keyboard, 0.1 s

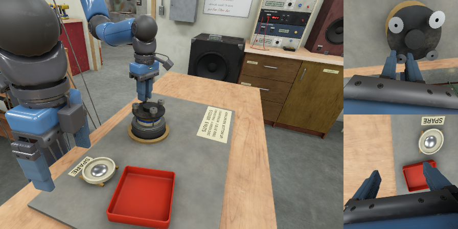R -174 258 244, 0 100 0, 18 0 98, 94. L -77 300 608, -1 100 0, -61 -1 -80, 23. Base. Camera 1287, 4 52 85, 100 -7 0

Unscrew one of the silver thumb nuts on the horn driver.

L> w1 q6 x23
